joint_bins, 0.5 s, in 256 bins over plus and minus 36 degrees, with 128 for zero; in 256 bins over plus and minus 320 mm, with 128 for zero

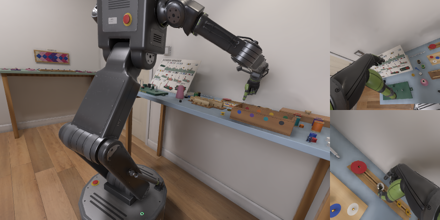R joints 31 59 -28 63 79 -50 -14, 533 -520 849, 0 13 -99, 100 -1 0, 24, tips 15 20 124, 15 74 126, 7 44 74, -10 40 66, -21 39 60. L joints 142 10 -93 103 -76 86 -87, 357 -57 1259, 0 0 -100, -100 0 0, 96, tips 15 12 123, 21 -106 124, 4 -106 125, -13 -107 122, -28 -104 102. Torso joints 458. Base. Camera -575 -528 1005, 85 45 -28, 49 -87 9

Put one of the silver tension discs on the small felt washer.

130 124 127 120 127 130 124 64 128 128 128 128 128 128 128 128 128 128 128 128 128 128 128 128 128 128 128 128 128 128 255 128 128 128 128 128 128 128 128 128 128 128 128 128 128 128 128 128 128 128
